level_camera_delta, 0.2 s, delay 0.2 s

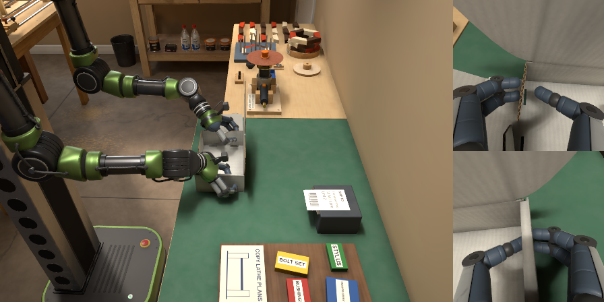R 2 794 787, 69 72 -2, -5 3 -100, 6, tips 0 -10 129, 12 13 131, -12 13 131. L 14 770 1003, 73 68 -5, -6 -1 -100, 19, tips 0 17 128, 12 -20 130, -12 -18 131. Base. Camera 813, -2 64 77, 100 3 0

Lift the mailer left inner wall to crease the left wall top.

R500509501500499494494t500506496i500493497m500493496 L473449542482507540511t500506502i500497501m500495500 B500500500
